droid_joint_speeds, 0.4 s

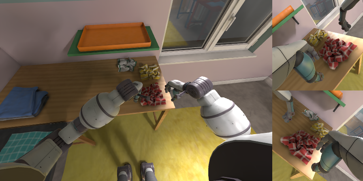R joints 1 41 -4 132 32 -77 20, 480 -286 145, 0 1 -100, 98 18 0, 55, tips 21 20 153, 30 95 154, 6 96 154. L joints 34 24 -54 126 11 -91 43, 493 -53 146, 0 0 -100, -95 32 0, 54, tips 21 -21 153, 30 -96 154, 5 -95 154. Torso joints 559. Base. Head -6 54. Camera 113 -7 749, 58 -6 -81, -10 -100 0

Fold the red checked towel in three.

[0.06, -0.16, -0.14, -0.10, -0.30, 0.00, 0.12, 0.62, 0.000, 0.008, 0.000, 0.000, -0.007, 0.000, 0.000, -0.008, 0.000, -0.06, -0.15, -0.07, -0.15, -0.24, -0.01, 0.15, 0.62, 0.000, -0.008, 0.000, 0.000, 0.007, 0.000, 0.000, 0.009, 0.000, 0.000, 0.000, 0.000, 0.000, 0.00, 0.00]
